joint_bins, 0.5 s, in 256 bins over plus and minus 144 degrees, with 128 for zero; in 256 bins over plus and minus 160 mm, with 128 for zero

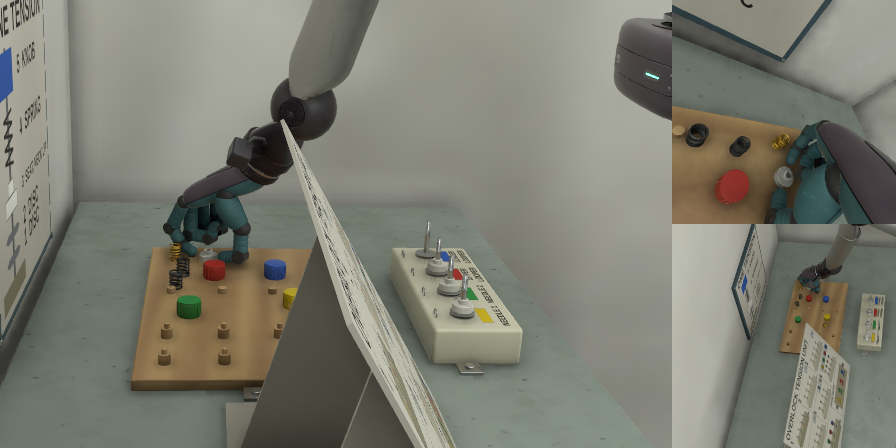R joints 1 72 -9 89 20 -17 3, 612 -95 -4, 0 0 -100, 91 -42 0, 18, tips 17 24 107, 17 70 107, 6 44 74, -10 40 66, -21 39 60. Torso joints 842. Base. Camera 511 1062 423, -4 -95 -30, -100 3 5

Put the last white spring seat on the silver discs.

128 128 128 128 128 128 128 21 128 131 128 128 124 128 128 128 128 128 128 128 128 128 128 128 128 128 128
